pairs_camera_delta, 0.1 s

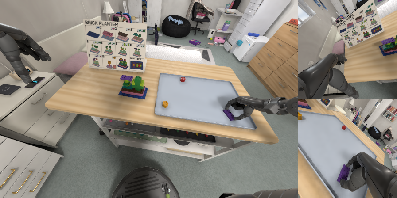R 422 70 508, -14 65 75, -20 -76 62, 29, tips 16 16 124, 15 77 126, 6 44 74, -10 40 66, -21 39 60. L -343 -99 306, -3 64 77, 20 76 -62, 96, tips 15 12 123, 21 -106 124, 4 -106 125, -13 -107 122, -28 -104 102. Base. Head -11 40. Camera 447, 3 -64 -77

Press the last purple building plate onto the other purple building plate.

R: position x=+0 y=+0 z=+1 grip=-2 thumb thumb_x=+0 thumb_y=+2 thumb_z=+0 index index_x=+0 index_y=-4 index_z=-1 middle middle_x=+0 middle_y=+0 middle_z=+0 ring ring_x=+0 ring_y=+0 ring_z=+0 little little_x=+0 little_y=+0 little_z=+0 | L: position x=+0 y=+0 z=+0 rotation rx=+0.0 ry=+0.1 rz=-0.1 | base forward=+0 left=+0 turn_left=+0.0 | head pan=+0.1 tilt=+0.0
